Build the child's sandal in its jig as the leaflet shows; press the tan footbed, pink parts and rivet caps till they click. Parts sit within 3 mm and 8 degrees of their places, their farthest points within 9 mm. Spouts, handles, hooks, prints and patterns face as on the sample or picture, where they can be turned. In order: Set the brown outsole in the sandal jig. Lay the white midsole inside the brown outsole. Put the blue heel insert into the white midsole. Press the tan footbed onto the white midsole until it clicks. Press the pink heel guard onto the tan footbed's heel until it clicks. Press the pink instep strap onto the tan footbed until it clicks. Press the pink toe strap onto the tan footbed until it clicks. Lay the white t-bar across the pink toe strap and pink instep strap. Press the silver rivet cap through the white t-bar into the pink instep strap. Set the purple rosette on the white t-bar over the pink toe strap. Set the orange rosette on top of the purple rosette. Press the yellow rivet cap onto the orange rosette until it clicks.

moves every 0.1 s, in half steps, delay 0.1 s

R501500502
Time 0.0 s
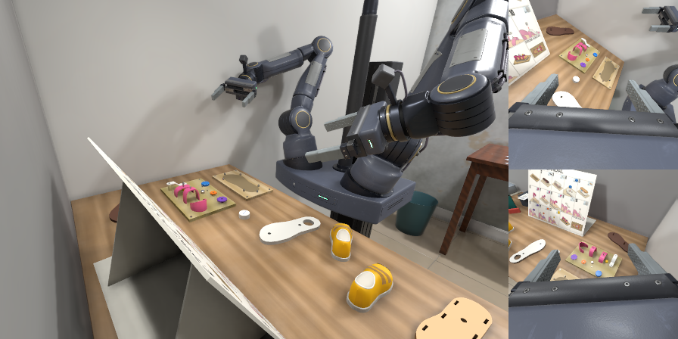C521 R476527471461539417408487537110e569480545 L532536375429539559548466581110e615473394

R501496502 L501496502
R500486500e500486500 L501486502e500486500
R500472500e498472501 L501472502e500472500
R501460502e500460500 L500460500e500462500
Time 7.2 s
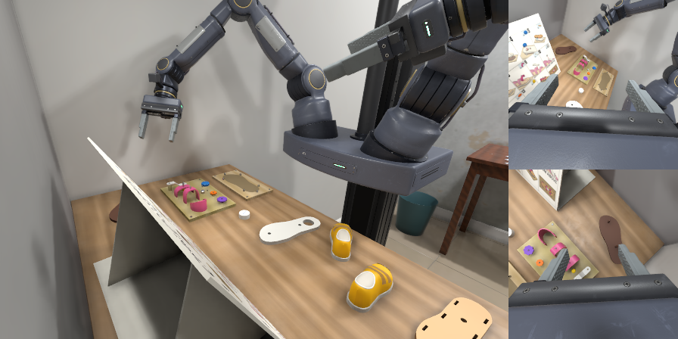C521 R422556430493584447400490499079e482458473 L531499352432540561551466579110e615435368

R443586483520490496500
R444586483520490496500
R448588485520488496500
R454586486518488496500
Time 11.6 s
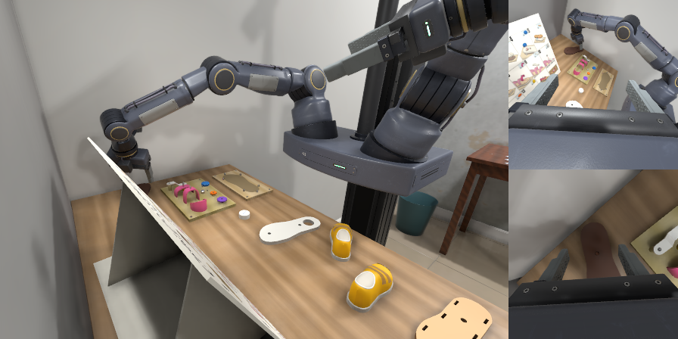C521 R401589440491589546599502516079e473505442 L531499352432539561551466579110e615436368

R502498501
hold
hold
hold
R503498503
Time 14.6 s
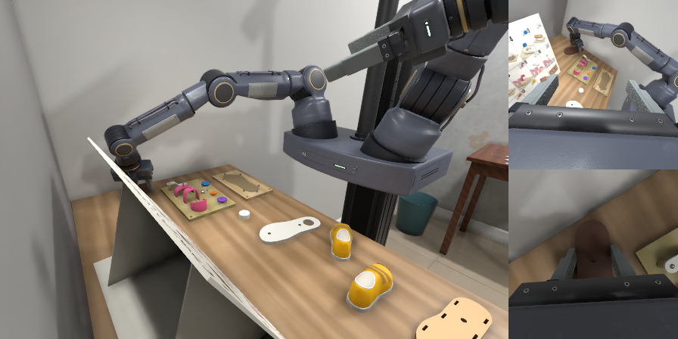C521 R402600442491587548598500519054e472515442 L531499352432539561551466579110e615436368

hold
R502494501499502502500
R504486501499504502500
R506474502500512500500
R509464503500520500500
R516462503500528500500
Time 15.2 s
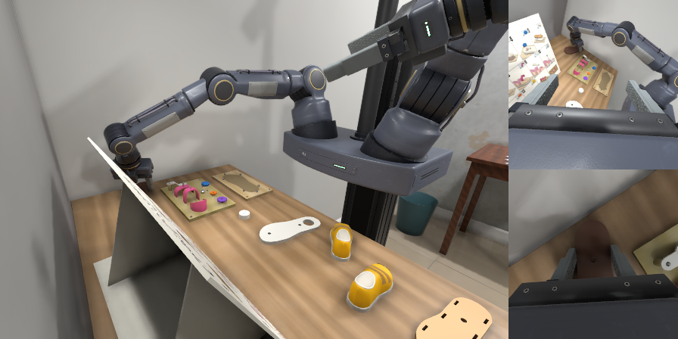C521 R402597442494587548599500512054e472513442 L531499352432539561551466579110e615436368

R522460503500536500500
R528466505500538500500
R532468506500538500500
R534472505498536499500
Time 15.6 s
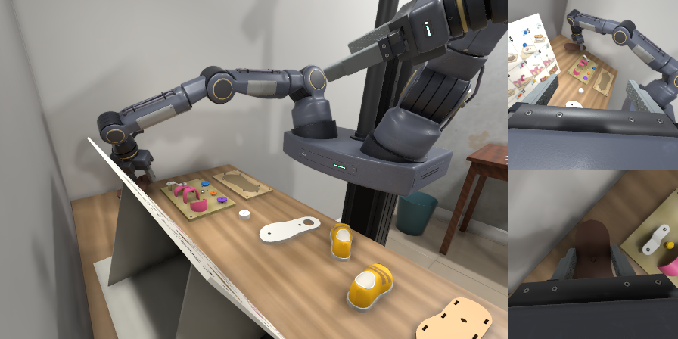C521 R407589442506587549599501487054e471510444 L531499352432539561551466579110e615436368

R539474505498538499500
R540476505500538500500
R540478505500538500500
R540480505500536500500
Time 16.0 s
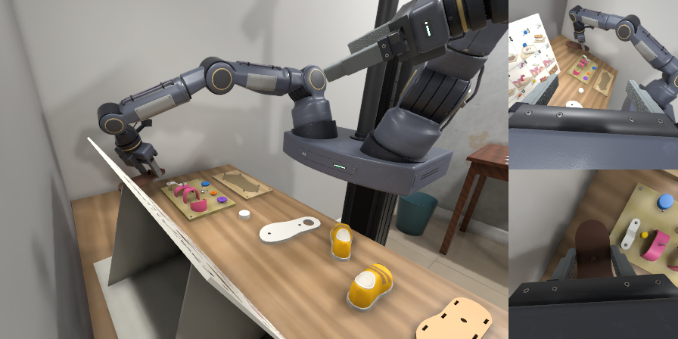C521 R415584443519587545591501459054e471503445 L531499352432539561551466579110e615436368

R540484505500536500500
R541486503498538499500
R543486504498538499500e504468501
R543486504500538500500e505466504
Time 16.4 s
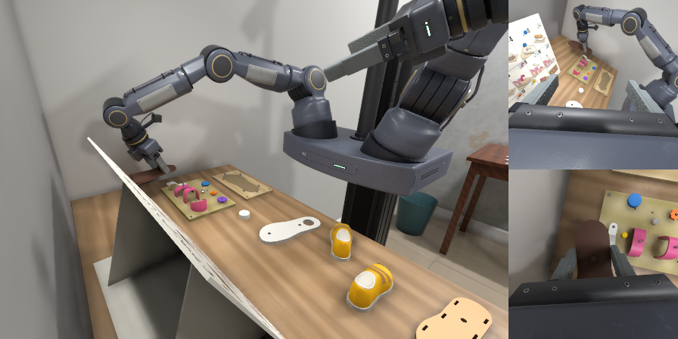C521 R423581444531588537576500435054e472494446 L531499352432539561551466579110e615436368

R541488503500536500500e506466508
R541490503498536499500
R543488504500538500500
R541490503500538500500
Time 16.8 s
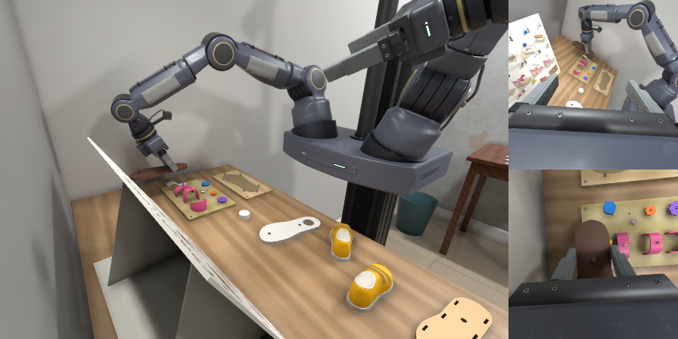C521 R432579445540588527556500417054e474486448 L531499352432539561551466579110e615435368

R541492503500538500500
R541492503500536500500
R542492501500538500500
R540494501498536499500
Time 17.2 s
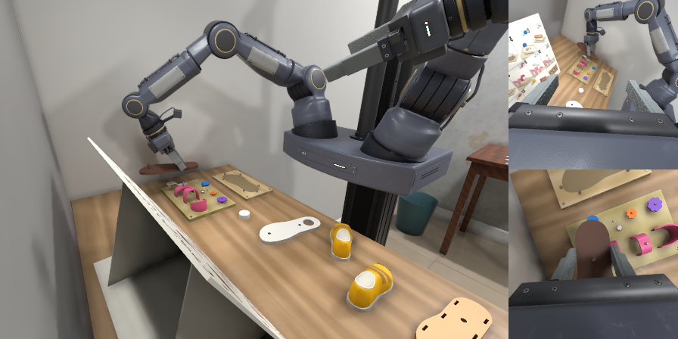C521 R441578445546587515531501405054e475478451 L531499352432539561551466579110e615435368

R541494503497538501500
R541494503499538502500
R539494503500536500500
R539496503500536500500
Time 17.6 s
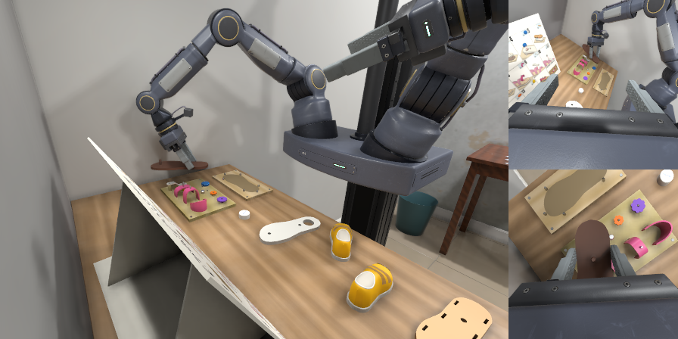C521 R450577445548588501502500400054e478471455 L531499352432539561551466579110e615435368

R539498505500538500500
R537498502500538500500
R537498502500536500500e513474511
R539498503500536500500e515474511
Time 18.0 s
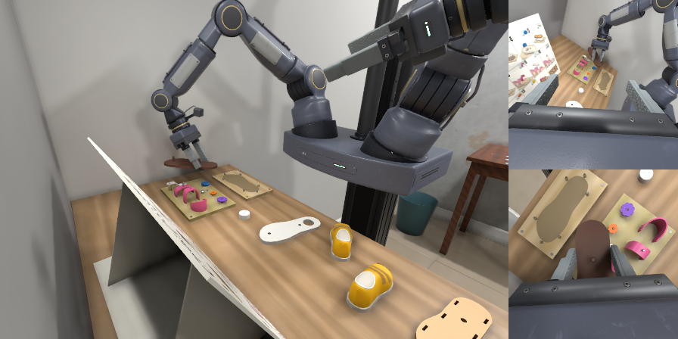C521 R458577445547588488474500403054e481464458 L531499352432539561551466579110e615435368

R539500503500536500500e514476515
R537500504500536500500e513478517
R537502504500538500500e511478518
R537504504499538502500e511480518
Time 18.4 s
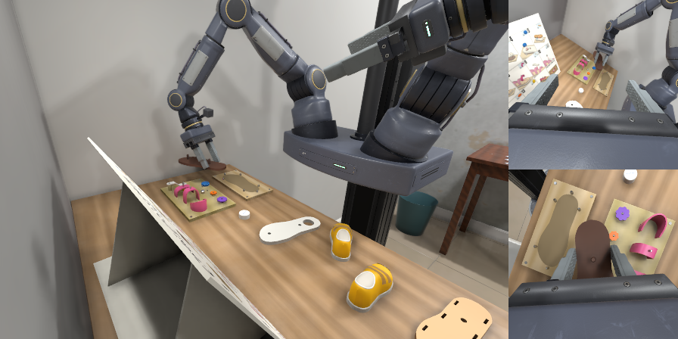C521 R466578446541588475449500414054e484459462 L531499352432539561551466579110e615435368

R535506503499536502500
R533508503500534500500
R528510503500532500500
R520510503500524500500
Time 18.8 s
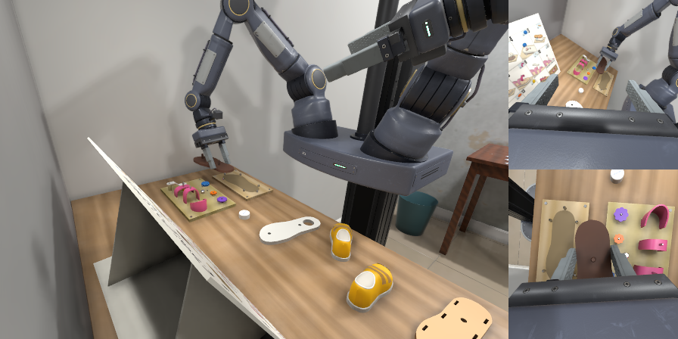C521 R473579446533588465427500431054e485456466 L531499352432539561551466579110e615435368

R511508504500516500500
hold
hold
hold
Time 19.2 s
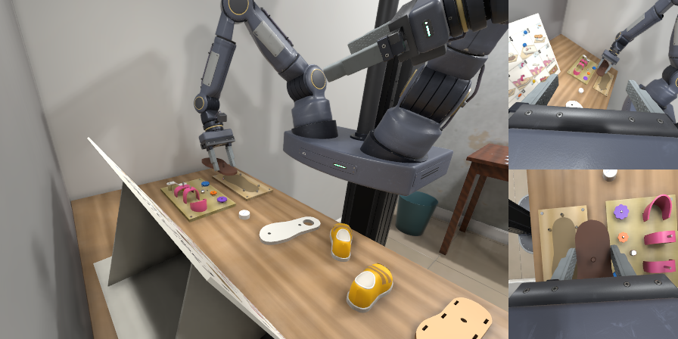C521 R475581447529588462421500439054e485456468 L531499352432539561551466579110e615435368

hold
R514504503
R528510505
R547518510
R563526513
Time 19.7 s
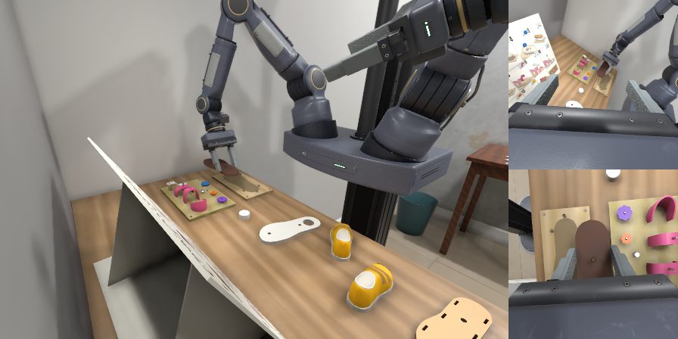C521 R479583447529588462421500439054e484456469 L531499352432539561551466579110e615435368

R569538515498500499500
R561542514
R543536510
R526524505
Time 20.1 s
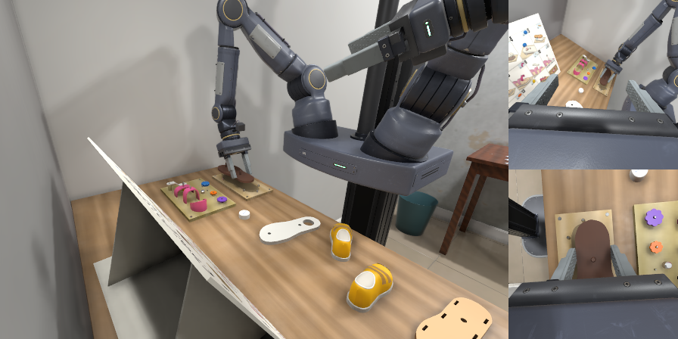C521 R492591450530587461421500439054e478462474 L531499352432539561551466579110e615435368

R512512502
hold
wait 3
R499500502
hold
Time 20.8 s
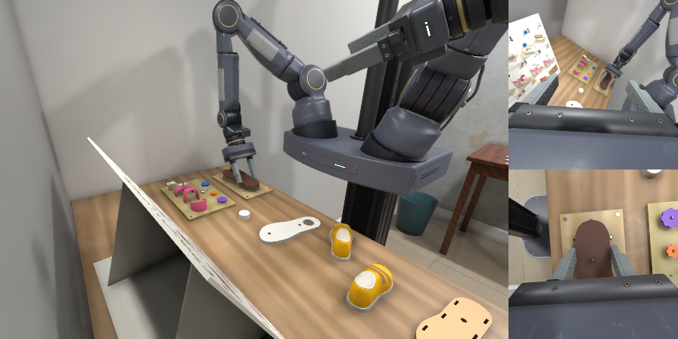C521 R494594450530587461421500439054e477464475 L531499352432539561551466579110e615435368

hold
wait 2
R502500501
R502504501
R502508501
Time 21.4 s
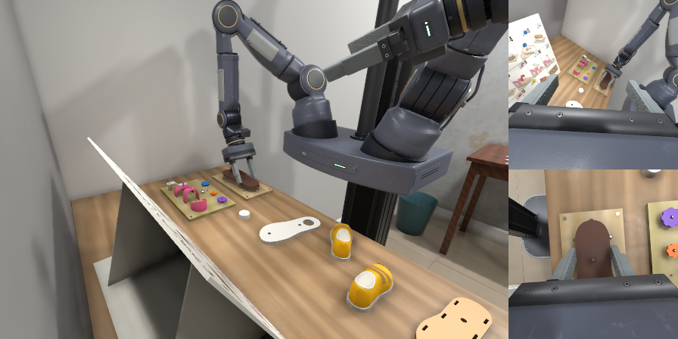C521 R494594450530587461421500439054e476465475 L531499352432539561551466579110e615435368

R502512501
R502514501
R500512500
R500508500
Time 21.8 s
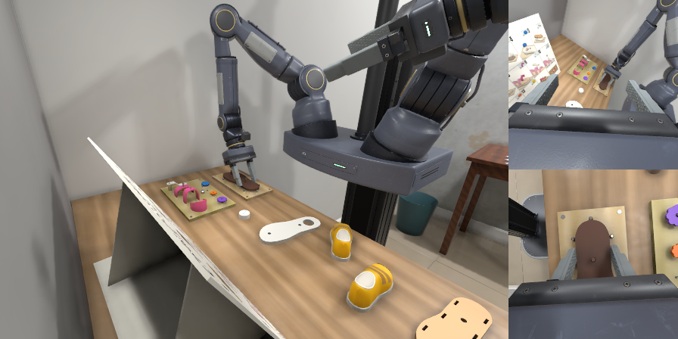C521 R494597450530587461421500439054e474468476 L531499352432539561551466579110e615435368

hold
hold
R501500503499500502511 L495514503501498496469
L485530506501494490500
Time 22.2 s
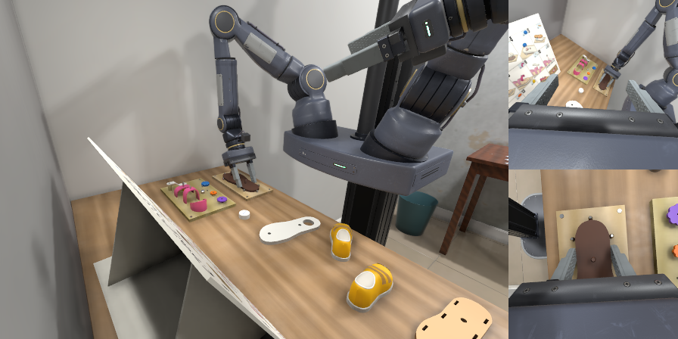C521 R494598450530587461421500439054e474468476 L531500352432540561550465579110e614436368

L472554507504490482500
L463578511504486476500
R504492501500502500500 L459594516503484472500
R502482501500504500500 L462598519502482469500
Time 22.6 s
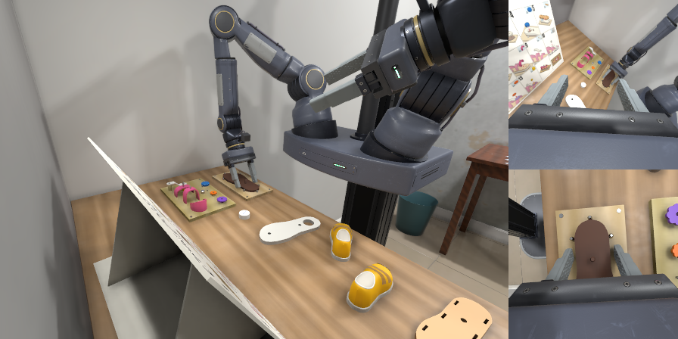C521 R494597450529587461421499439065e474468476 L523516354434550556536455582079e608438362

R498458499500508500500 L467600523500482468500
R498436499498516499500 L473602525500482468500
R494412498498524499500e566418510 L478606528498480468500
R490400499498530499470e585410516 L485604533494480468500
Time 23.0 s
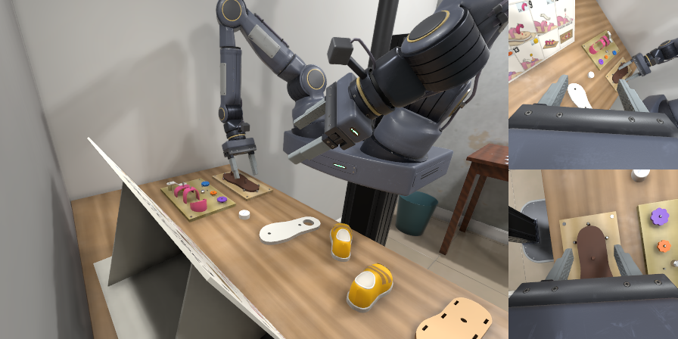C521 R493584450525587457414499449065e484455478 L516538360440564548513449585079e597442356

R488394498496532501500e599412527 L490602535491482470500
R484396499496532501500e604422537 L496600537491482471500
R477398499496532499500e607434547 L502600539486480472500
R471398499496534499500 L509600541484480473500
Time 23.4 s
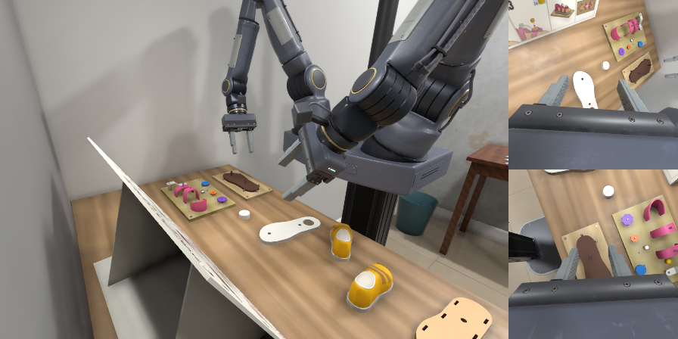C521 R489562449513586450404498471035e507438486 L515561368451580535490455589079e583447353

R466400499498534499500 L517598542481480475500
R460402499498532499500 L524594542478480478500
R452406498496532499500 L532586543472482482500e463582435
R444406498496534499500 L539580541469482485500
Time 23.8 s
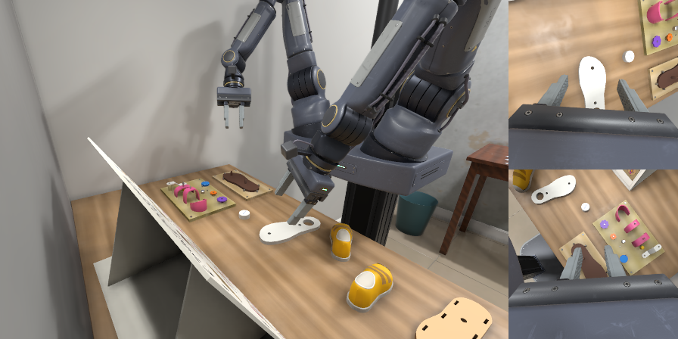C521 R480541449501585447400498495035e526433503 L519582377462591515471473592079e571460345

R437412498498534499500 L537564540468482495500
R429416499498534499500 L538550543468484502500
R425426498496534501500 L535528539469486511500
R418434500496534501500 L532516536471490516500
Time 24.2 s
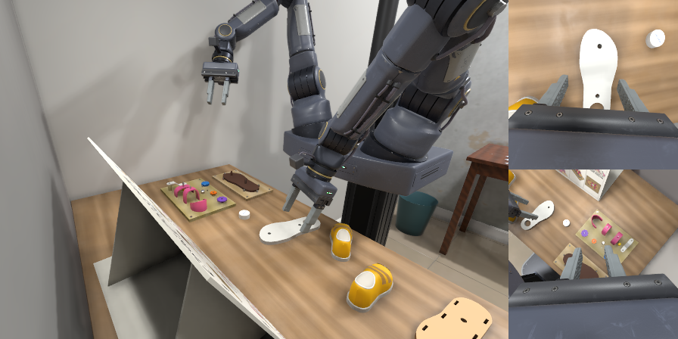C521 R464523448487584447402498520035e532434511 L527593386462592489460494591079e556482340

R411444500496534499500 L523504527480494514500
R406452498496534499500 L516498516488496511500
R406462498497532501500 L509498505494498506500
R415472501497528501500
